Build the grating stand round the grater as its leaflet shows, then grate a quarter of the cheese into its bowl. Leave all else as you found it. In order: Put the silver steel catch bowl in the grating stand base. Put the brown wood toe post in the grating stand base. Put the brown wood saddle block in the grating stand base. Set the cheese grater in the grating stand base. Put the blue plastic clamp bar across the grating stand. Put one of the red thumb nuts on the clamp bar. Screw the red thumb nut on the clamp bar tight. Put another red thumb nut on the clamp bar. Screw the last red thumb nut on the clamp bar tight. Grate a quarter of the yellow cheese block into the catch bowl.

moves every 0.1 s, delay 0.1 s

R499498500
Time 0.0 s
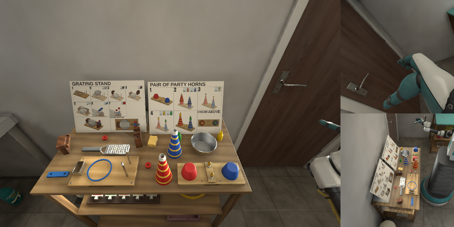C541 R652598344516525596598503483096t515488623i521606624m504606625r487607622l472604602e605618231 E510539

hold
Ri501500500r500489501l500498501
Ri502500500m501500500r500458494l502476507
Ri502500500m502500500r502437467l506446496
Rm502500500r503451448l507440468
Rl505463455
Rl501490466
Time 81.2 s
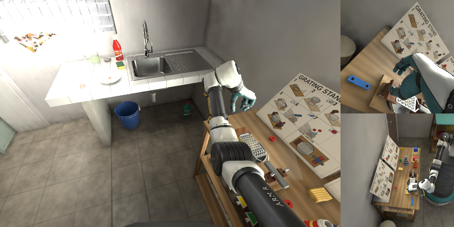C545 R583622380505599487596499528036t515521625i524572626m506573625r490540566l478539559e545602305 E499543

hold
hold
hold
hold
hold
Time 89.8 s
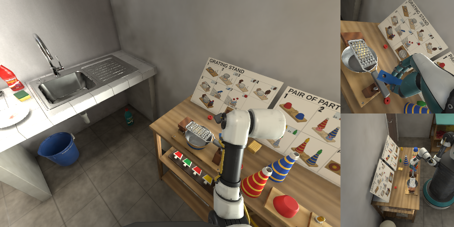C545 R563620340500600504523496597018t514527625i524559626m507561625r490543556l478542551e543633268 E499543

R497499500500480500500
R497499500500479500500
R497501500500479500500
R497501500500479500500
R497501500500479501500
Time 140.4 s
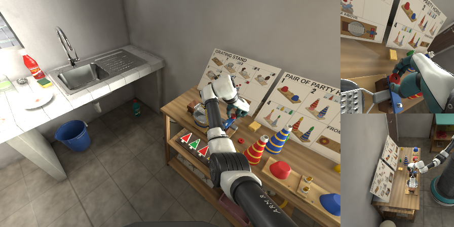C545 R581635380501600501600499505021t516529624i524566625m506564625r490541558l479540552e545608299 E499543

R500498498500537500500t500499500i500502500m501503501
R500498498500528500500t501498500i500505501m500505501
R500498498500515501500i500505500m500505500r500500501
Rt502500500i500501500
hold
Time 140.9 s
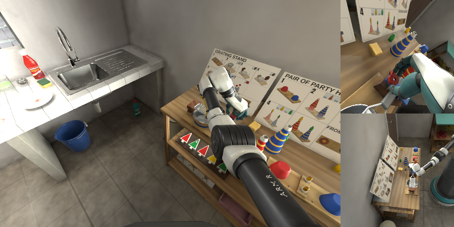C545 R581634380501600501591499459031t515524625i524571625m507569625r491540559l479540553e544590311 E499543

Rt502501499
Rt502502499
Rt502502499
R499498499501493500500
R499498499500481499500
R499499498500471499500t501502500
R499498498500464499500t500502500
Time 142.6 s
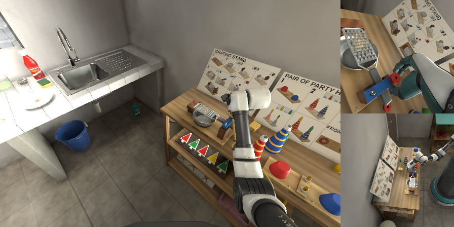C545 R580634380501600501509499600031t515524624i524570625m506570625r490540564l479540557e564620286 E499543

R498498499499441500500t500503501i500501500m500501500
R498497498499451501500
R498498498500490502500t500504500
R499498498500531501500t500505500
R499499498500555501500t500502499i500499500m500498499
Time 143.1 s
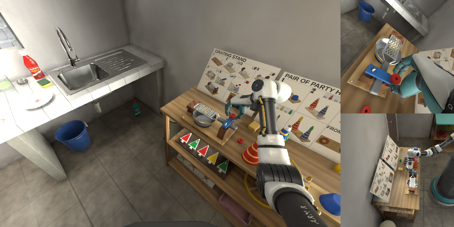C545 R580634380501600501436500577026t515528625i524570625m506569626r490540567l479539560e576611290 E499543

R499497499501560501500t501508498i499495499m500494498r500501498l500500499
R499498500501560501500t502515495i499492498m499490497r500500497l500500497
R498499500500561500500t503519494i499491498m499489497
R499498500500561500500r500500497l501500497
R499498500500561500500i499491498r500500497
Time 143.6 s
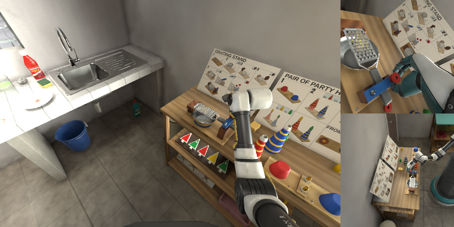C545 R580635380500600501528499596021t515531624i524568625m506567625r490540564l479539557e560621286 E499543

R500498499500561500500t502519494r500500497l501501498
R500498499500561500500r500500497l500500498
R500498499500559499500
R500498499500555499500t501516495i499494499m500495498r500500498l500500498
R501498499499548500500t500506498i499498499m500498499r499500500l500501500
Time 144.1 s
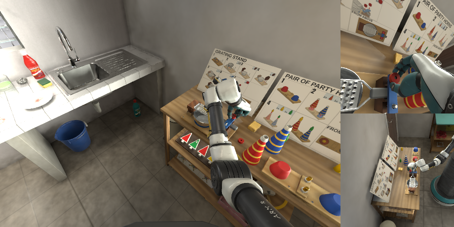C545 R581635380500600502597500526021t516530624i524567625m506565625r491540560l479539554e545611297 E499543

R501498498499540500500t500499500i500501500m500501500r500500501l500500501
R501498498500534500500t500498500i500504500m500503500
R501498498500515500500t501498500i500505500m500505500
R500498498500490500500i500503500m500503500
R499498498499473500500i500499500
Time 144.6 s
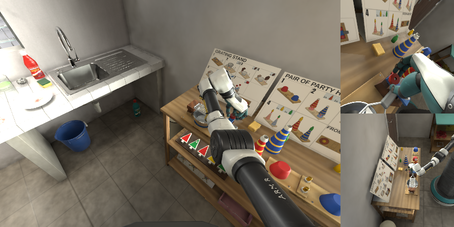C545 R581634381501600502594500465029t514525625i524570625m506568625r491540560l479539554e544593309 E499543

R499498498499463499500
R499498499500454499500
R499499498500447499500
R499498498500443499500t500499500r500500501l501500501
R499498499500442499500t500498500m500501501r500500502l500500502
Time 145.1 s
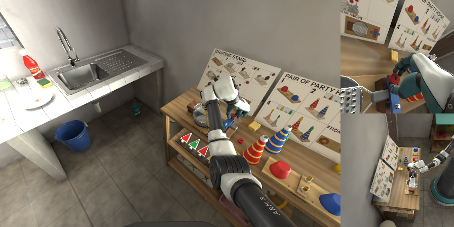C545 R581635380500600501595499530029t516525625i524570625m506570625r491540560l479539554e545612297 E499543

R499498499500441499500i500501501
R500498500500440499500t499498500r499500502l500500502
R500498500500440500500r499500502l500500502
R499498499499440500500t500506500i500494500m501494500r500500504l500500503
R498498499499440500500t500506500i500493500
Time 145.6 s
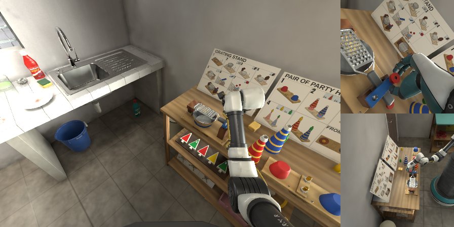C545 R581635381501600501526499597033t515523625i524571626m506571626r490540563l479539557e560621286 E499543

R499497499500440500500t500506500i500496500m500494500
R499498498499441501500t500505500i499499499m500500499
R499497497500458501500t500503499i499495499m500497499
R498498498500499501500t501509497i499490498m500493497r500501498l500500499
R498498498500537501500t501516495i499487497m500489496r500500497l501500497
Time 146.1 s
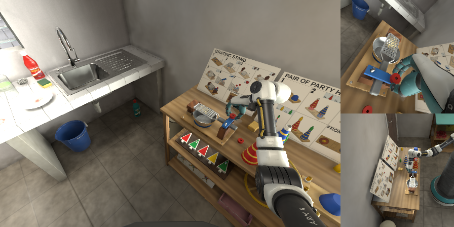C545 R580635380501600501436500577024t515529625i524568626m506567626r491540566l479539559e576611290 E499543

R498498497500557501500t502520493i498487496m499488495
R499498498500560501500m499489496r500500497l501501497
R499498498500562501500t505518494r500500497
R500498498500561501500l500500498
R500498498500561500500i498487496r499500497l500500498
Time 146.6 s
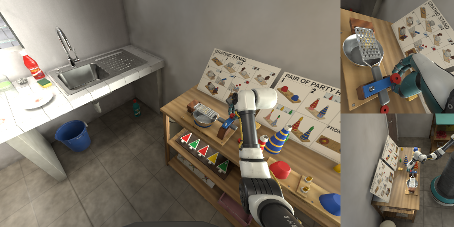C545 R580635380500600501512499599020t514530624i524566626m506566626r491540562l479540556e563621285 E499543

R500498499500561500500
R499497499500561500500r500501497l500501498
R499497498500559500500
R499497498499558500500
R500497498499554500500t501513496i498491498m500494498l500500499
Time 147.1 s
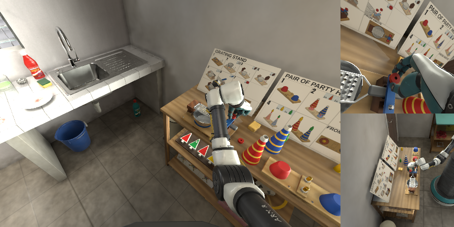C545 R581635380499600502591500541020t516530624i525566626m506564625r490541558l479541553e546614295 E499543

R500497498500545499500t500504499i499497499m500499499l499500500
R500497498500539499500t500499500i500502500m500502500r500500501l500500501
R500497498500533500500t500498500i500505500m500504500
R500497498500522501500t500497500i500507500m500507501
Rt501497500i500505500r500500503l501499502
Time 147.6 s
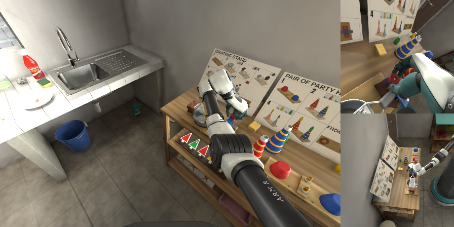C545 R581635380501600501594499466026t515525624i525567626m506565625r491541558l478541553e544594309 E499543

Rt501498500i499501500r500500504l501498503
R499498499500500500500l500498503
Rm501500500r499501503l500499503
Rr499500502
R498499499501494500500r500500502
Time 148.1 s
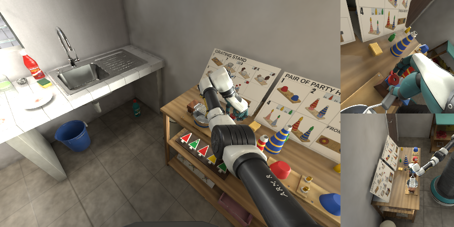C545 R581635380501600501591500459034t515522624i524571626m506571626r490541563l479539557e544590311 E499543

R498499499500482500500t500501500r500500502l500500502
R499499498500472500500r500500502
R499498498500465500500
R499498499500457499500
R499498499500450499500
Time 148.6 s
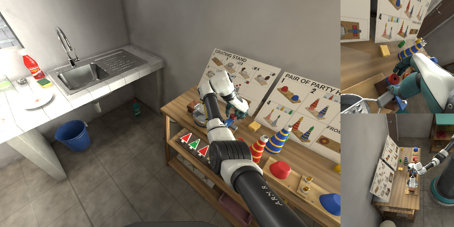C545 R581635380500600501600500491033t515523624i524571626m507571626r490541566l478539559e544603304 E499543

R500499499500445499500
R500499498500442499500
R500498499500441499500
R499498499500440499500t500505500i500494500m500494500
R499498499500440499500
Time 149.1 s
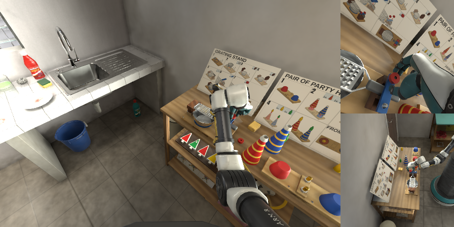C545 R581635380500600501566499575033t515523624i524571626m507571626r490541566l478539560e551619290 E499543

R499498499500440500500t500505500i500499500m500494500
R499498499499440500500t499505500i500500499m500500499
R498498499500447500500
R497498498500485501500t500504500
R497498498500528502500t501503499i499496499m500496499
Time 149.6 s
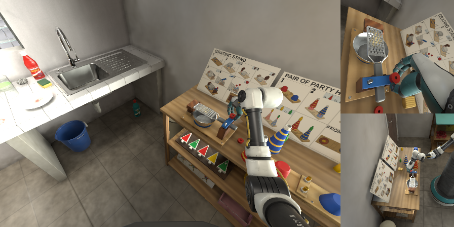C545 R581635381502600501473499596024t515530625i524570625m507567625r490541566l478539560e571618286 E499543

R497498498500553502500t501511497i499493499m499491498r500500498l501501498
R498498499501560501500t503518494i499490498m499488496r500500497
R499498499500561500500t503519494i499490498m499488496r500500497l501501497
R500498499500561500500t503519493i499490497m500488495r500500497
R500498499500561500500m500488496r500500497l500500498
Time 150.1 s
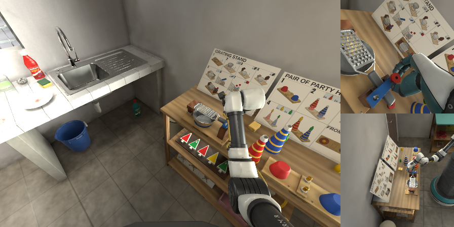C545 R580635380500600501545499590021t515531624i524568625m506566625r490541563l479540557e556621287 E499543

R500498499500560500500m500489496r500500497l500500498
R500498499500559500500r500500497l500500498
R500497499500556500500t501517495i498492498m500492497
R500497498500548499500t500508498i499497499m500497499r500501500
R500497498500541500500t500500499i500501500m500501500r500500502l500500501
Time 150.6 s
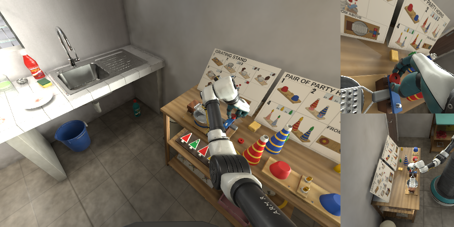C545 R581635380500600501600500510020t515530624i524566625m506564625r490541559l479540554e545608300 E499543

R500498498500535500500t500498500i501504500m500503500
R500498498500518500500t501497500i501506500m500505500
R500498499500493500500i500503500
R500498499500474500500i500499500m500503500
R499498499500463500500i500498500
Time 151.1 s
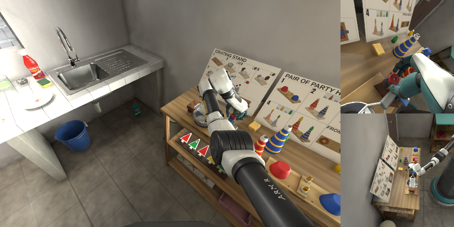C545 R581635380501600501595499470031t514524625i525571625m506569625r490541561l478540555e544595308 E499543

R498498499500455500500
R499499499500448500500
R499499498500443499500t500499500i499501500r500500502l500500502
R500498498500442498500t500498500m500501500
R499498499500441499500i499501501r500500502
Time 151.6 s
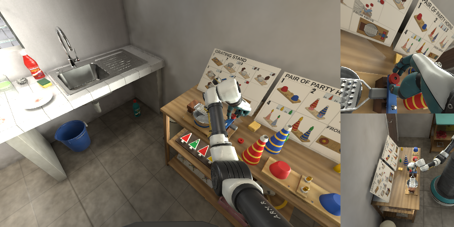C545 R581635380500600501588500547030t516525624i525570625m506570625r490541562l478540555e547615294 E499543

R499498500500441499500t500505500i500497501m500495500r500500503l501499503
R499498499500441500500i500496500m500495500
R499498499500440500500i500494500m500495500
R499498499500440500500t499504500i500499500m500501500
R498498499500453500500t499504500m500501500
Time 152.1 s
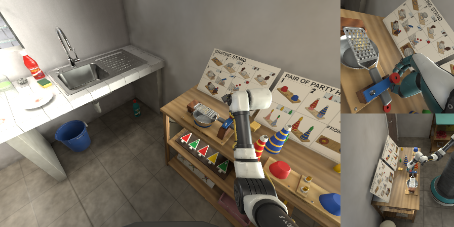C545 R581635381501600501507499600024t516528624i524568626m506567625r490541565l479539559e564620286 E499543

R498498498500495501500t500504499i499495499m500497499
R498498498500535502500t501510497i499490498m500492498r500500498l500501498
R498499498500556502500t502517494i498487496m499489496r500500497l501500497
R499499499500560501500t504518494m499489496l501500497
R499498499500561500500t504519494i498487497m499488496r500500497l501500497
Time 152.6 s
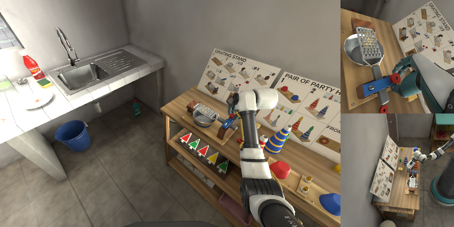C545 R580635380500600501510499600021t514531624i524567626m506566625r490541564l479539558e564621285 E499543

R499498499500561500500r500500497
R499498499500561500500m500490497l500500498
R500498499500560500500m500491497r500500497l500500498
R500498498500558500500
R500498498500555500500
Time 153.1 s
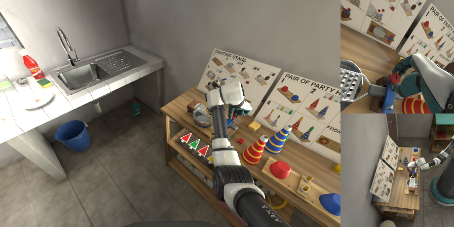C545 R581635381500600502590500543020t515530624i525566626m506564625r491540560l479539554e546615294 E499543

R500498498499547500500r499501498l500501499
R500498498499539500500
R500498498500534500500
R500498498500523500500i498489496m500493497r500501499l500501499
R500498497500511500500
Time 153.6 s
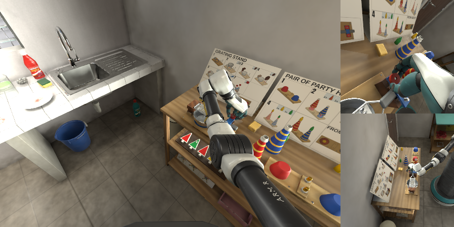C545 R581635380501600501595500467020t515529625i524565626m506563625r490541557l479540552e544594308 E499543

hold
Ri498490497r500501499l500501499
hold
Rt501513496i499494498m500496498
Rt500502500i500499500m500499500r500499500l500499501
Rt500498500i500502500m500502500r500499501
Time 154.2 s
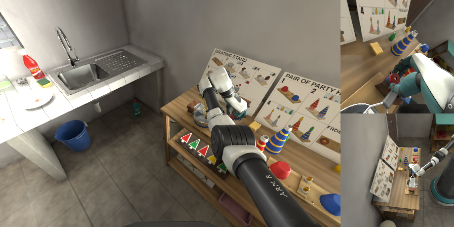C545 R581635380501600501591500458021t515528625i525565625m506563625r490543556l478542551e544590310 E499543

Rt500497500i500504500m500504500
R500498498t500493499i500508500m500508500r500500502l501500501
Rt500490499i500509500m500511500r500498503l501499504
Ri499506500r500499506l501499503
Rt500497500l501498503
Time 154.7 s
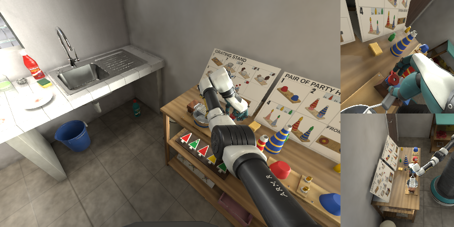C545 R581635380501600501591500458040t515518624i525574626m506573625r490540559l478540554e544590310 E499543

Rr500500502l501498503
Rr500500502
Rt500501500m501500501r500500502l500500502
R499498499r500500502
Rr500500502
Rl500501501
R499498499500495500500
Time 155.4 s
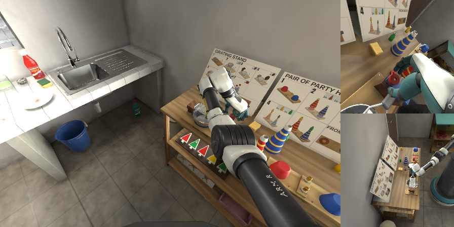C545 R581635380501600501591500458043t515517624i524576626m507576626r490540565l479538558e544590311 E499543

R499498499500483500500
R499499498500472500500l500500501
R499496497500472499500
R499491498500483499500
R499485499
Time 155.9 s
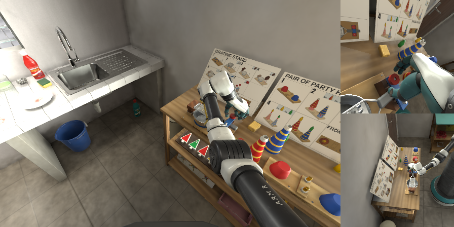C545 R581635380500600501599500487043t515517624i524576626m507576626r490540566l478539560e544602304 E499543

R499481499500499500500
R501477497500498500500
R506474491500492500500
R513477483500487500500
R521487473499484500500
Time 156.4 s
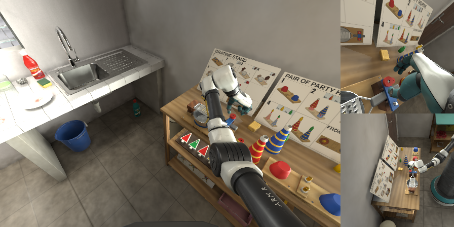C545 R582626379501600501600499497043t515517624i524576626m507576626r490540566l478539560e545603304 E499543

R525501469499482500500t500498500i500503500m500503500
R523517472499481500500
R517529478500481500500
R511538485499482500500
R506540491500484500500
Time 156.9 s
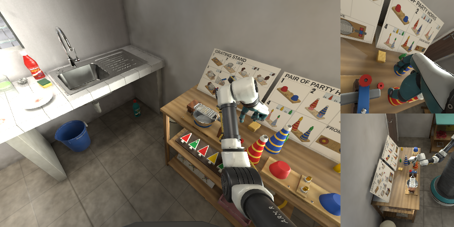C545 R592629367500600500596500527048t515516624i524578626m507578626r490540566l478539560e554618291 E499543

R502537495500489500500
R500528497500494500500
R500514499
hold
hold
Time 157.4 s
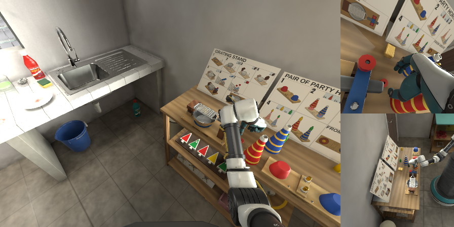C545 R594645365500600500590500543048t515516624i524578626m507579626r490540566l478539560e557626280 E499543

hold
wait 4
R500511499
R500523499
R499530498500500499500
R499527499
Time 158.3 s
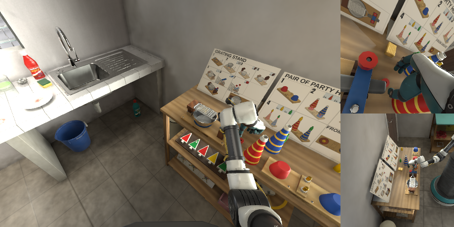C545 R595650365500600499590500543048t515516624i524578626m507579626r490540566l478539560e558627279 E499543

R499524498
R499519499501500500500t500505500i500495500m500494500
R499514499
R499511499t500505500i500495500m500494500
R499506499t500504500i500494500m500494500
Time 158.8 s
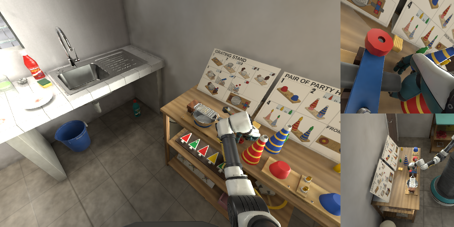C545 R595662365500600500590499543040t515519624i524575626m507574626r490540566l478539560e557629276 E499543

Rt500504500i500495500m500494500
Ri500494500m500494500
Rt499504500i500494500m500494500
Rt499504500i500494500m500494500
Rt500504500i500494500m500494500
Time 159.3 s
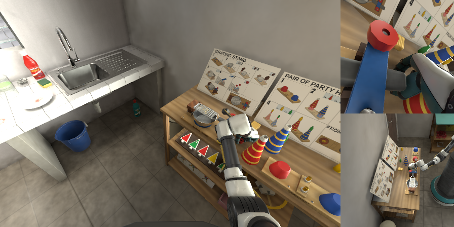C545 R595664365500600500590499543027t515524624i524566626m507565626r490540566l478539560e557629275 E499543

Rt500501500i500499500m500498499
Rt501509498i499497499m499496498r500500499l500500499
Rt502517495i499494497m499493496r500500497l501500497
Rt502522494i499491497m499490496
Ri499491497m500490495r500500497l501501497
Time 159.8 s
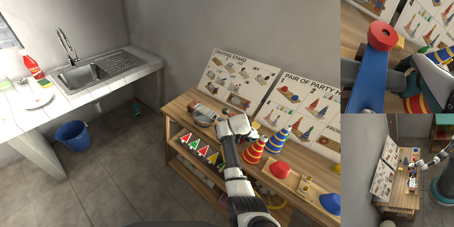C545 R595664365500600500590499543022t515526624i524563625m506563626r490540565l479539559e557629276 E499543

Ri498490497m500489495r500500497l501500497
Rr500500497l500500498
R499495499t501520494m499489496r500500497l500500498
R499489499
R499481499500498500500r500501497l500501498
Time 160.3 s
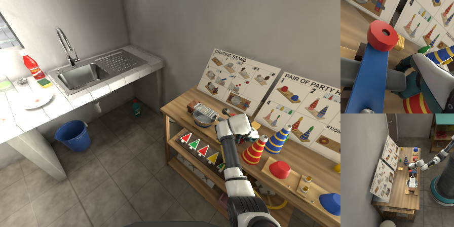C545 R595664365500600500590500543021t515526624i523563625m507563625r491540560l479539554e557629276 E499543

R500475499500495500500
R500473499500490500500
R499473499500485500500r499501499l500501499
R499474499500482500500
R499475499500481500500
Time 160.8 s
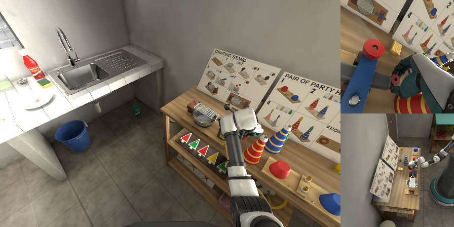C545 R595653365500600500584500554021t515526624i523563625m506563626r490541557l479541552e559629275 E499543

R499475499500480500500r500501499l500501499
R499476499500480500500
R499476499500480500500
R499475499500480500500
R499474499500480500500
